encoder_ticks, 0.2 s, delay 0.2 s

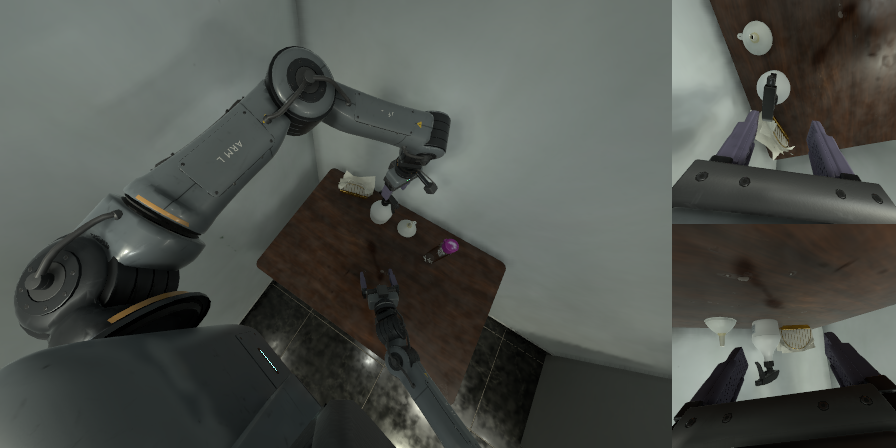R joints 26 33 -93 91 20 -17 38, 391 19 898, 56 63 -53, -76 64 -4, 94. L joints 96 12 -127 64 -61 19 -138, 602 162 1080, 1 4 -100, -97 23 0, 60. Torso joints 624. Base. Camera 200 39 1732, 26 25 -93, 70 -72 0
2348,2419,989,3087,2270,1857,2481,94,3144,2187,603,2780,1351,2262,474,60,624,0,0,2048

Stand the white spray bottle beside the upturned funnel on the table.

2348,2419,989,3087,2271,1856,2480,94,3156,2196,609,2807,1345,2251,486,60,624,0,0,2048
